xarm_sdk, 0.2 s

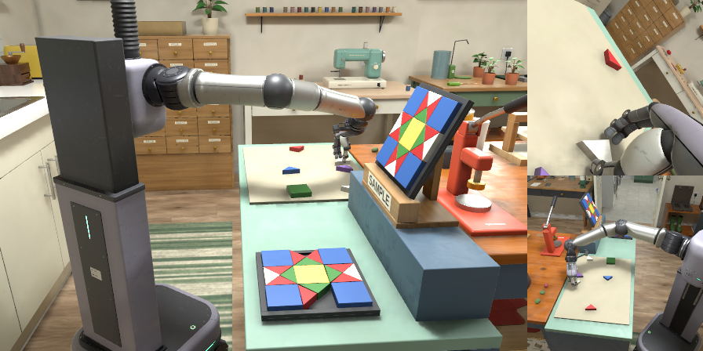R 425 -515 833, 0 0 -100, 68 73 0, 28, tips 12 18 104, 20 59 106, 5 60 105, -9 34 55. Base. Camera -816 -983 1269, 80 49 -36, 52 -85 0
arm.set_servo_cartesian([425.2, -514.7, 832.7, 179.9, 0.2, 137.3])
arm.set_gripper_position(299)
arm.move_thumb(12.5, 18.3, 104.3)
arm.move_index(19.9, 59.0, 105.6)
arm.move_middle(5.4, 59.5, 105.1)
arm.move_ring(-8.6, 33.8, 55.2)
base.move(0.0, 0.0, 0.0)

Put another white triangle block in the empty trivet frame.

arm.set_servo_cartesian([425.6, -514.3, 825.7, 179.8, 0.1, 137.3])
arm.set_gripper_position(218)
arm.move_thumb(12.5, 22.3, 104.3)
arm.move_index(19.9, 53.0, 105.6)
arm.move_middle(5.4, 54.5, 105.1)
arm.move_ring(-8.6, 33.8, 55.3)
